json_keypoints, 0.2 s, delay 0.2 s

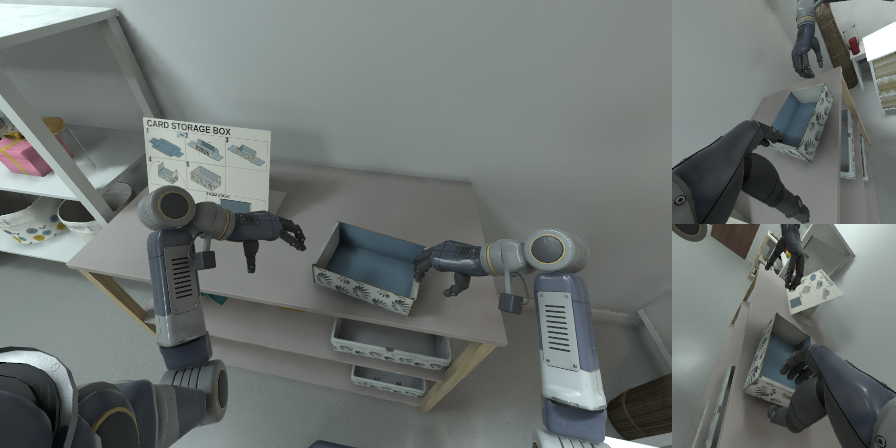R 477 -139 933, 6 10 -99, 39 91 12, 48, tips 15 16 124, 20 79 125, 4 78 125, -12 76 122, -27 81 110. L 462 204 974, 10 -14 -99, -57 80 -17, 96, tips 15 12 123, 21 -105 125, 4 -106 125, -13 -107 121, -28 -104 102. Base. Camera 113 13 1462, 69 12 -72, 17 -99 0
{"right": {"points": [469.8, -150.7, 1051.8, 463.8, -169.8, 928.7, 490.1, -107.6, 936.5], "thumb": [15.3, 15.8, 124.2], "index": [20.3, 79.1, 125.0], "middle": [3.5, 78.4, 125.3], "ring": [-12.5, 76.4, 121.5], "little": [-27.5, 80.7, 109.5]}, "left": {"points": [450.7, 220.8, 1092.2, 429.0, 251.0, 964.2, 495.1, 157.7, 983.5], "thumb": [15.0, 12.3, 123.0], "index": [21.0, -104.8, 124.5], "middle": [4.1, -106.3, 125.2], "ring": [-12.8, -107.1, 121.2], "little": [-28.1, -104.3, 102.2]}, "base": [0.0, 0.0, 0.000]}

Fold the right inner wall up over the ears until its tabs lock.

{"right": {"points": [391.8, -178.3, 1090.4, 380.7, -185.9, 966.1, 434.9, -143.7, 978.3], "thumb": [15.7, 14.7, 124.0], "index": [21.3, 79.2, 125.0], "middle": [3.6, 79.4, 125.6], "ring": [-12.5, 79.6, 121.6], "little": [-27.2, 81.6, 109.6]}, "left": {"points": [447.5, 222.4, 1093.3, 425.5, 252.0, 965.3, 493.1, 159.8, 984.8], "thumb": [15.1, 12.4, 123.2], "index": [21.2, -106.4, 124.0], "ring": [-12.7, -107.2, 121.2], "little": [-28.2, -103.7, 102.1]}, "base": [0.1, -0.2, 0.000]}
